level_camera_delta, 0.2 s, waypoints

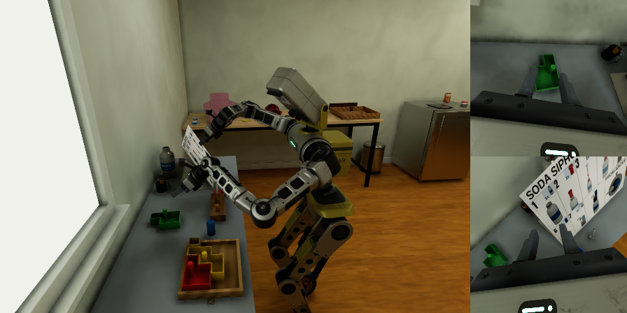R -171 448 1324, -58 74 34, 50 0 86, 40. L -263 559 1004, -74 65 16, 21 0 98, 40. Base. Camera 735, -1 37 93, 100 3 0

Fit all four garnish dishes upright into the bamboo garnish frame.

R500500500 L480541518500501501500 B500500500
